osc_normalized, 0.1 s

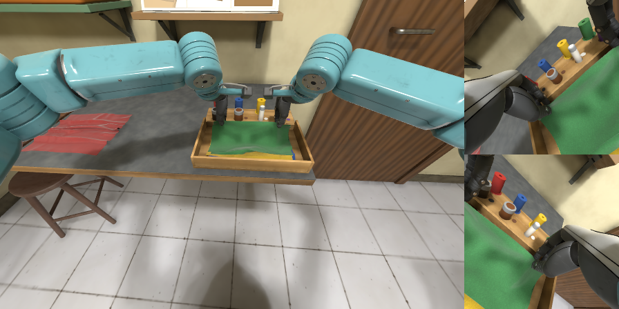R 679 -110 68, 3 0 -100, 100 1 3, 0, tips 16 40 124, 22 54 125, 4 53 124. L 675 68 70, 4 0 -100, -100 -1 -4, 0, tips 16 -40 124, 21 -54 125, 4 -53 124. Base. Head 4 46. Camera 260 6 351, 69 5 -72, 7 -100 0

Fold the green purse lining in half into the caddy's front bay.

[-0.038, -0.001, 0.046, -0.001, 0.022, 0.000, 1.00, 0.000, 0.000, 0.000, 0.000, 0.000, 0.000, 0.000, 0.000, 0.000, -0.035, 0.000, 0.049, -0.002, 0.023, 0.000, 1.00, 0.000, 0.000, 0.000, 0.000, 0.000, 0.000, 0.000, 0.000, 0.000, 0.000, 0.000, 0.000, 0.000, 0.000]
